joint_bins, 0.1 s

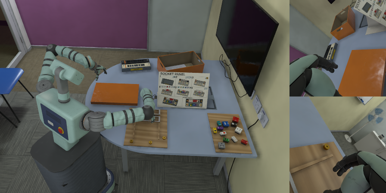R joints 80 57 -82 81 134 -138 -139, 502 -337 97, 1 0 -100, -61 -79 -1, 39, tips 13 13 104, 20 65 105, 6 65 105. L joints 115 64 -79 125 107 -99 119, 460 100 332, 0 0 -100, -100 0 0, 81, tips 13 10 103, 18 -89 104, 3 -89 105. Torso joints 219. Base. Camera -493 -949 1419, 60 41 -68, 57 -82 2

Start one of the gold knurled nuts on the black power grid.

123 137 130 126 128 131 127 124 128 128 128 128 128 128 128 128 128 128 128 128 128 128 128 128 255 128 128 128 128 128 128 128 128 128 128 128 128 128
